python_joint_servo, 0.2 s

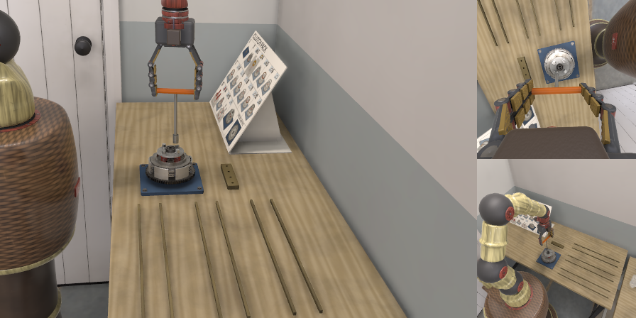R joints -12 -9 33 112 -1 43 107, 443 85 1065, 2 -1 -100, -100 7 -2, 93. Torso joints 276. Base. Camera 469 -1273 1544, 10 89 -44, 100 -8 6
arm.servo_j([-0.207, -0.151, 0.575, 1.954, -0.014, 0.744, 1.861])
arm.gripper.move(0.093)
torso.move(0.276)
base.move(0.000, 0.000, 0.000)

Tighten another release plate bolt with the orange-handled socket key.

arm.servo_j([-0.261, -0.233, 0.596, 2.032, -0.095, 0.679, 2.152])
arm.gripper.move(0.084)
